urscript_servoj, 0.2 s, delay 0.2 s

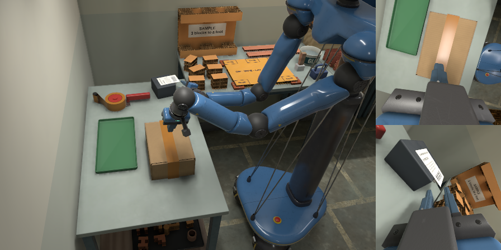R joints -4 12 86 -76 -82 13, 560 -395 86, 23 -95 -22, -33 -29 90, 28. L joints -3 52 73 24 -112 -73, 704 100 231, 16 -38 -91, -99 -7 -14, 0. Torso joints 635. Base. Camera 838 1000 1048, -17 -73 -66, -98 20 3
servoj([-0.0739, 0.2036, 1.5020, -1.3229, -1.4393, 0.2282]) # right
rq_move(180) # right
servoj([-0.0536, 0.9060, 1.2737, 0.4105, -1.9563, -1.2758]) # left
rq_move(255) # left
set_torso([0.635])
set_base([0.000, 0.000, 0.0000])

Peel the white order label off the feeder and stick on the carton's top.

servoj([-0.0529, 0.2345, 1.3276, -1.5034, -1.4145, 0.1310]) # right
servoj([-0.0536, 0.9064, 1.2725, 0.4106, -1.9558, -1.2761]) # left
rq_move(254) # left
set_base([0.000, 0.000, 0.0002])
